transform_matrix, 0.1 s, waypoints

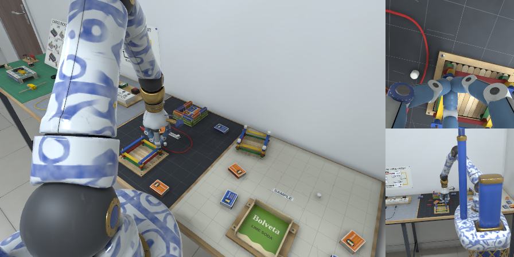R 438 266 64, 0 0 -100, -97 26 0, 0, tips 0 -7 143, 8 4 145, -6 4 144. Base. Camera 25 -224 614, 62 50 -61, 63 -78 0
matrix: -0.261 -0.965 -0.002 0.438 -0.965 0.261 0.004 0.266 -0.003 0.003 -1.000 0.064; gripper: 0.000; thumb: 0.000 -0.007 0.143; index: 0.008 0.004 0.145; middle: -0.006 0.004 0.144
base: 0.000 0.000 0.000

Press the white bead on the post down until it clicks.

matrix: -0.259 -0.966 -0.011 0.438 -0.966 0.259 -0.001 0.266 0.004 0.011 -1.000 0.054; thumb: 0.000 0.002 0.138; index: -0.007 -0.004 0.135; middle: 0.007 -0.005 0.135
base: -0.001 -0.001 0.000
